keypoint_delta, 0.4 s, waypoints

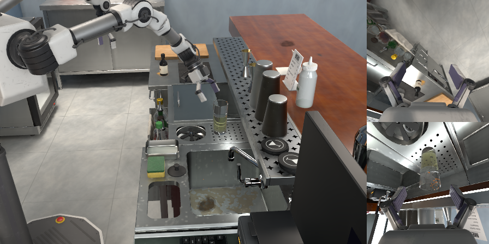R 103 700 1435, 47 82 -33, 57 0 82, 96. L -414 615 1885, 0 100 0, -74 0 68, 96. Camera 1666, -1 50 87, 100 2 0

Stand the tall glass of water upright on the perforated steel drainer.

R468472515500500499500500499 L500500500501500500501500500
